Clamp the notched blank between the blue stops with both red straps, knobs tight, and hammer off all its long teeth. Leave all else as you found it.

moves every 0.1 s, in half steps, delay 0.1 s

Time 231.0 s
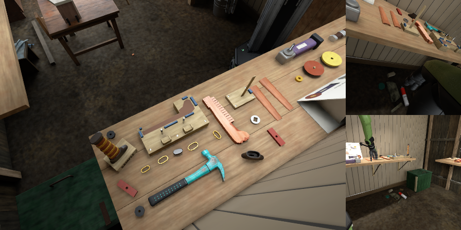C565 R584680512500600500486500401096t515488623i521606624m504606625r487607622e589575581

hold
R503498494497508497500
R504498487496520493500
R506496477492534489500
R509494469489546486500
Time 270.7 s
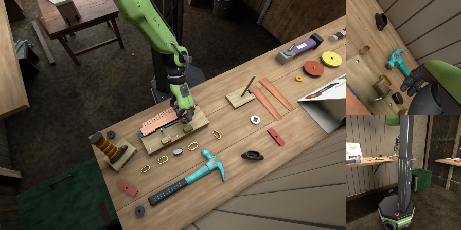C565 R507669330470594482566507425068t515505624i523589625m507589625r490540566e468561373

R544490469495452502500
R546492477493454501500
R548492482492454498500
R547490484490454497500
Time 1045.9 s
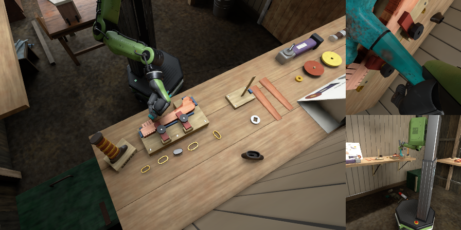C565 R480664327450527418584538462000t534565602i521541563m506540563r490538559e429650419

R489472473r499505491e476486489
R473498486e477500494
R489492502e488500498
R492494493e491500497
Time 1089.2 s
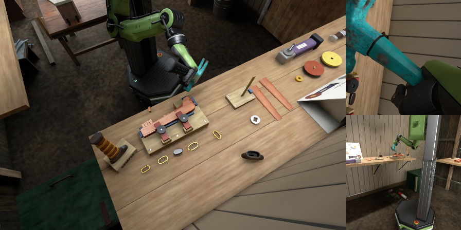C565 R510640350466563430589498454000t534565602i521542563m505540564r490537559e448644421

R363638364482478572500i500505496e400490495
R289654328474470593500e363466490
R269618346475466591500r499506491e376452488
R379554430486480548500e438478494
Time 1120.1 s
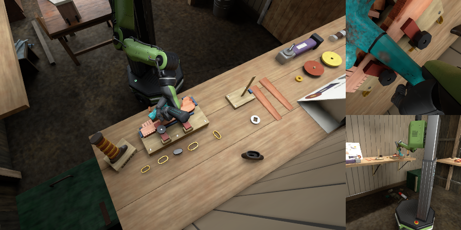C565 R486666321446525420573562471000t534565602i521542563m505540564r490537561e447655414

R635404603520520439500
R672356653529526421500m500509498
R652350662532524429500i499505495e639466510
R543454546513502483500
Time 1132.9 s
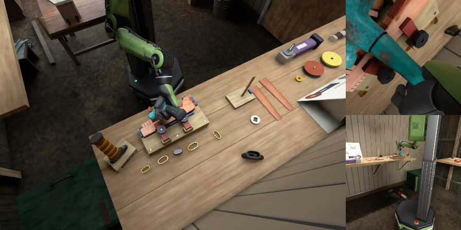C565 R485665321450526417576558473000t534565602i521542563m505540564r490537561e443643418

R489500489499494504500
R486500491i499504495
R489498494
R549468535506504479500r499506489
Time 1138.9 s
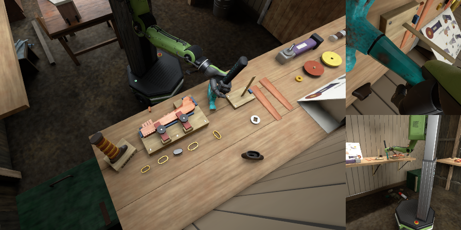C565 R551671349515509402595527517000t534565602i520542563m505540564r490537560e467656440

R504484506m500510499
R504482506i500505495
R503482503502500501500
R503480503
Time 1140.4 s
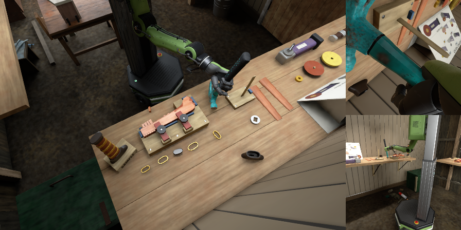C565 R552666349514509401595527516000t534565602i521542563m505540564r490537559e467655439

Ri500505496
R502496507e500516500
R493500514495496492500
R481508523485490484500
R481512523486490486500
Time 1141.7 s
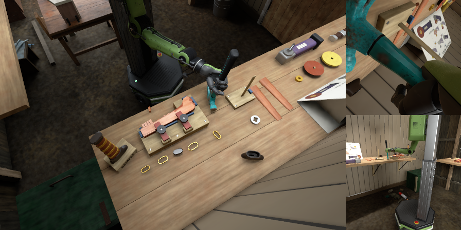C565 R549669353520498402596520520000t534565602i521542563m505540564r490537559e461660442

hold
hold
R499506502500500500500i500506495
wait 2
R498506499499500502500
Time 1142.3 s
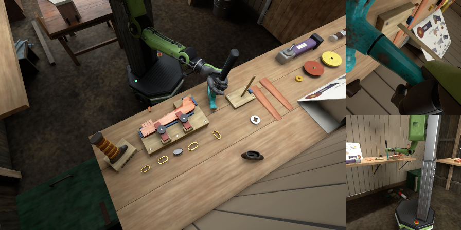C565 R550669353520498402596520520000t534565602i520542563m505540564r490537559e461660442

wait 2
Ri500500501m500501500r500501499
Rt505504499i500498512m500501504r500500501
Rt517514493i502517545m500505533r500498517
R498504499t522525485i506566551m499546561r498523551
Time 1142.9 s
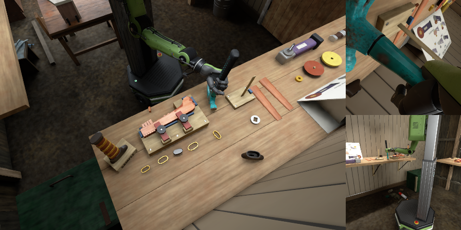C565 R550670353520499402596520520000t538566602i520540572m505538567r490536563e461660442

Rt516531476i509595522m499603539r493578552
Rt506526475i504578491m499606502r493608514
Rt495520481i501536483m500565476r495583482
Rt492520480i499511491m500515489r499526487
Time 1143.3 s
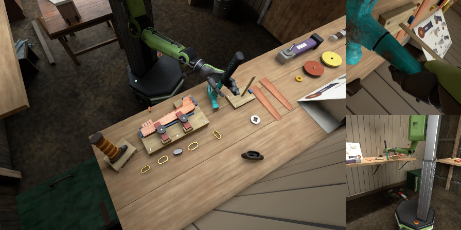C565 R549669352521497402596521519040t570584590i528634605m504643613r483627613e461660441

Rt492516486i499496502m500496502r500502498
R505514504t488515490i498473512m500479510r501490507
Rt486513495i497454509m501458508r502469511
Rt490508498i498453499m501447498r503451505
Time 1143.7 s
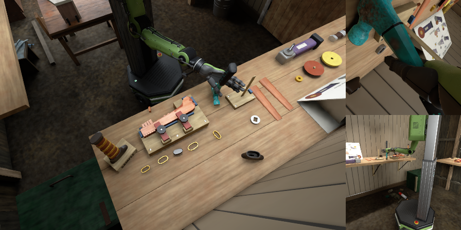C565 R549669353521497402596521520027t577585583i525621611m504632619r483632608e461660442

R499510497t491508498i499473495m500462490r503454495
Rt490508498i500489497r501475492
Rt491508497i500493497
R496508492t489510496i500493496m500499499r500497498
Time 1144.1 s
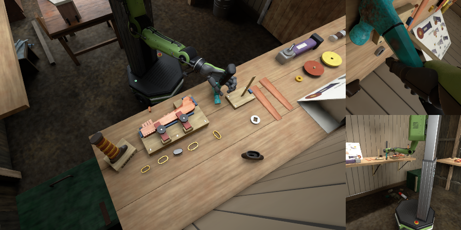C565 R550669354521498402596520520000t575585585i523585607m504585612r487582608e461660442

hold
Rt490510494i500497498
Rt489511494
Rt487512493i500499500
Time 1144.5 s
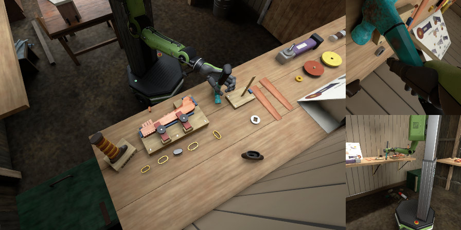C565 R549669354521498402596520520000t572587584i523578603m504584611r487579606e461660442

Rt486513493i500500501
Rt485513493
Rt484514493i501501501
R503506493t483514493i501501501
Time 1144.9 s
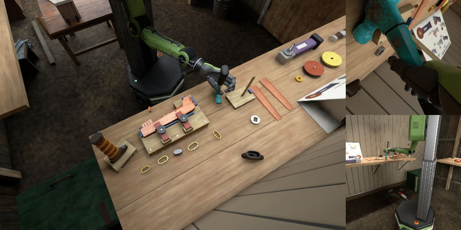C565 R549669354521498402596520520000t572589582i523579604m504584611r487579606e461660442

Rt481514493i501501501
Rt479515493
Rt478516493
Rt476516493i500500501
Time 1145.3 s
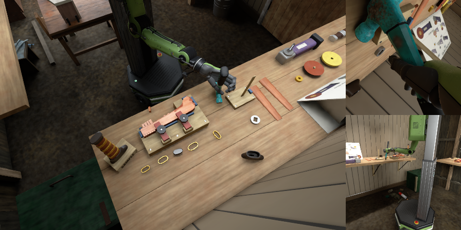C565 R549669354521498402596520520000t572590581i523580605m504584611r487579606e461660442

hold
hold
Rt474516494
Ri501499500
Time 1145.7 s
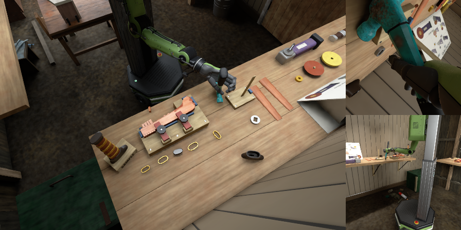C565 R549669354521498402596520520000t573590581i523581605m504584611r487579606e461660442

Rt473516494
hold
Rt473516494
Rt473516494i501498499
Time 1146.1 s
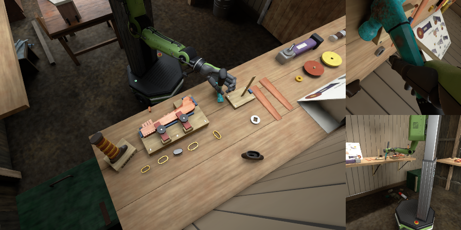C565 R549669354521498402596520520000t572590581i523581605m504584611r487579606e461660442

Rt472516493
Rt470516493
Rt471516493i500499500
Rt471516493
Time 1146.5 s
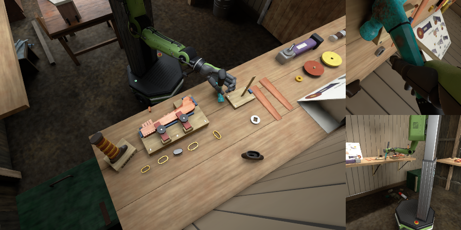C565 R549669354521498402596520520000t570591581i523580604m504584611r487579606e461660442

Rt471515493
hold
hold
Rt472515493
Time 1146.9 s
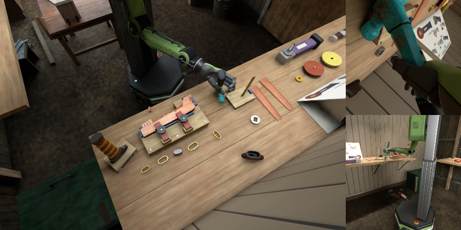C565 R549670354521498402596520520000t568592581i523580604m504584611r487579606e461660442

hold
Ri501499501
Rt473515493
hold
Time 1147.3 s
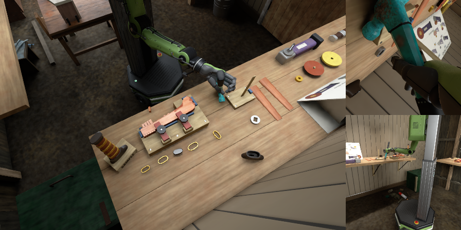C565 R549670354521498402596520520000t568592581i523580605m504584611r487579606e461660442

R501500498495498502500i501499500
R503496503487496506500
R504494508484496509500
R505492508484496509500
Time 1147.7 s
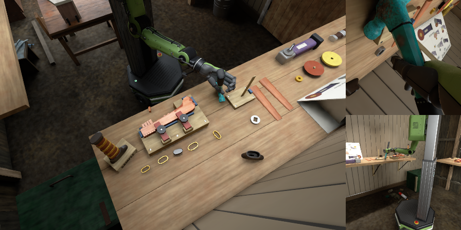C565 R550669355522493403595524520000t569592581i523580605m504584611r487579606e461661443

R505490508484496509500i502499500
R505490508484496509500
R504490512485496507500
R503490514483496506500i501500500
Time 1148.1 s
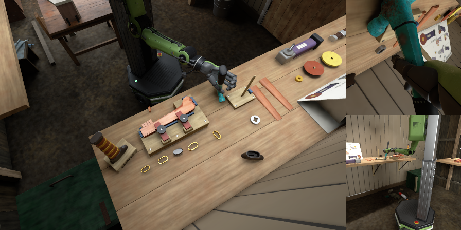C565 R551667357526483405592533520000t569593579i524580605m504584611r487579606e460662444

R503490514482496508500
R502492511484498509500
R502494511486498510500t472513495
R502494511486498510500t472513496
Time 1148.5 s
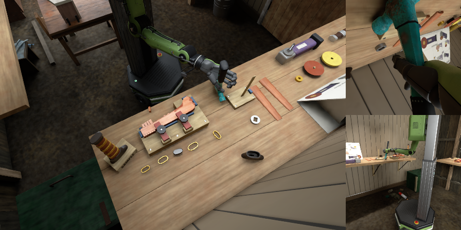C565 R552664360529474408590540517000t568594579i523581605m504584611r487579606e460662446

R502496511486498508500i501499500
R501496509486498508500
R501498509486498510500
R501498509484498509500i501498500
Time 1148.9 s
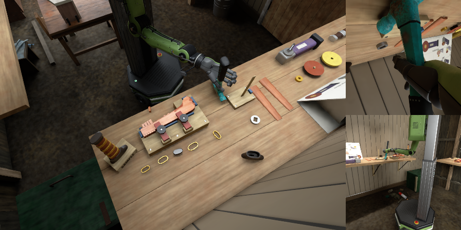C565 R552663362532467411587547514000t566595580i523581605m504584611r487579606e460663447

R503498510486498508500
R502500507486498508500
R501500503
R500502500
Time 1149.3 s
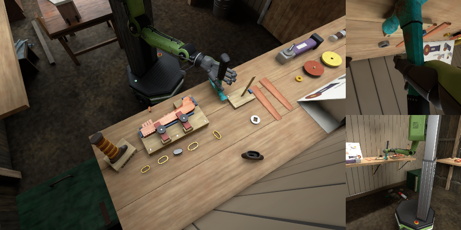C565 R553662364535462414585552512000t566595580i523580605m504584611r487579606e459664448

Rt475511496
Ri501500500
R502502501
R508502507496500505500
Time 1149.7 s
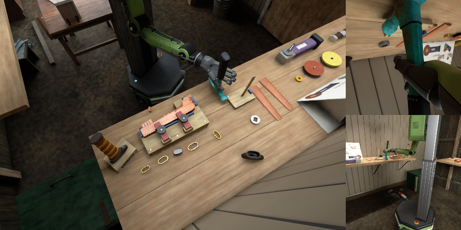C565 R553662364535462415585552512000t565595580i523580605m504584611r487579606e459664448

R515500516493498506500t475512495
R519500522493498508500
R521500525493498508500
R522500526493498508500t476512494
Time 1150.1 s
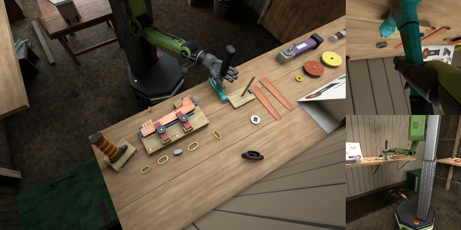C565 R556662368538460417582557510000t565594582i523581605m504584611r487579606e462665451

R522500527493498508500t476513493i502499500
R522500527493498508500
R522502527495498509500
R522502527495498509500t476514492
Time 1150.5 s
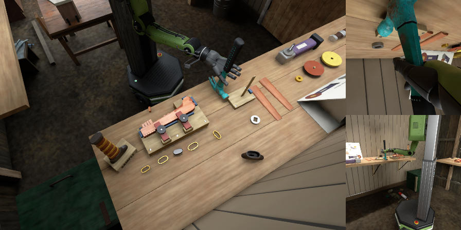C565 R561661373542457420578562507000t565593582i524581605m504584611r487579606e465665454

R522504527495498507500t476514491
R522504525495498507500t477514491
R521506525496498505500i500498500
R521506525496498505500
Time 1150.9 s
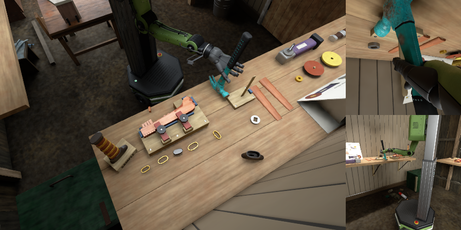C565 R565661378546455423574567505000t565593582i524582605m504584611r487579606e468666458

R519506524499498504500t477515490i500497500
R511506515
hold
R501504503i500496500
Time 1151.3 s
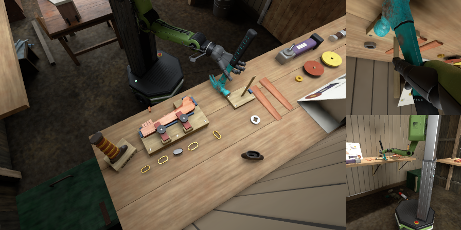C565 R568661381548455425572570504000t566593582i523582605m504584611r487579606e469666460

Rt476515489
hold
Rt478515490
R500506500503500497500t477514490
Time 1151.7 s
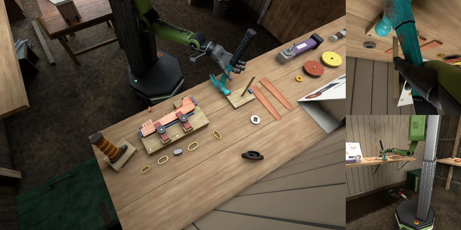C565 R568661381548455425572570504000t566594581i523580604m504584611r487579606e469666460

Rt499501499i500500501
Rt506493504i500503507m500501502
Rt510466522i499510516m500506506r500503505
R499504497t492436537i499521517m500513511r501512512
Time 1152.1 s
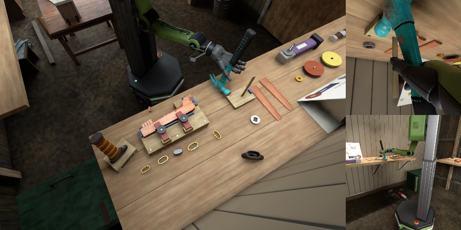C565 R568662381548455424572569505000t574582589i522586614m504587614r487580607e469666460

Rt456415537i499517511m500518511r501521514
Rt443429520i499511503m500512507r501519509
Rt460459504m500507503r500514503
Rt483481497i500502500m500503501r500507501
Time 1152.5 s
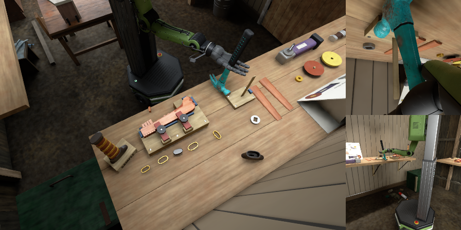C565 R567662381547455424572569505095t524495625i521605624m504604625r487603621e469666460

Rt491493498
hold
R500498500503500499500
R500498500506500496500
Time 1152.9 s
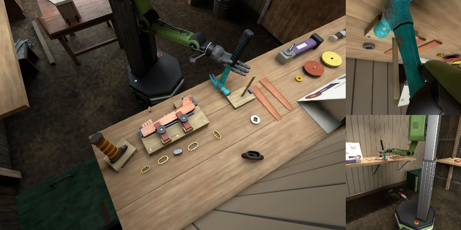C565 R567662381547455424573569505096t516488623i521605624m504606625r487607622e469666460

R500496500510500495500
R500496500511500493500
R501496498511502493500
R499496497511502493500
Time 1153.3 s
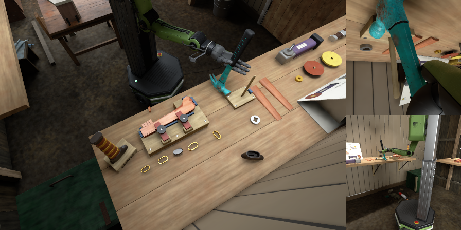C565 R567661381545459420576565510096t515488623i521605624m504606625r487607622e469666460

R498494499511502493500
R498496499512502492500
R498496499512502492500
R498496499511502493500
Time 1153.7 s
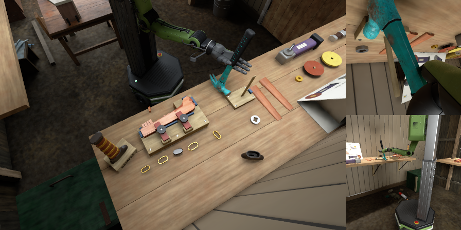C565 R567661380542464417579559514096t515488623i521605624m504606625r487607622e469666459

R498496499511502493500
R499496497511502493500
R501494498511502493500
R500494500511502493500
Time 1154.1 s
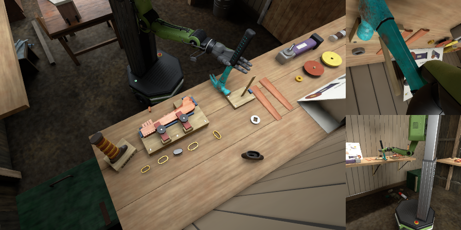C565 R566660379540468414582555518096t515488623i521605624m504606625r487607622e469666459

R500494500514502492500
R500492500514502492500
R501490498514502492500
R501490498513502494500
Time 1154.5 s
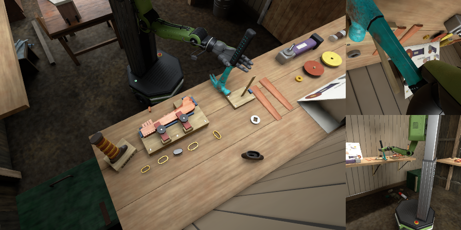C565 R566659379537474411585548522096t515488623i521605624m504606625r487607622e470665458

R501488498513502494500
R503488499514502492500
R503488499514502492500
R503488499514502492500
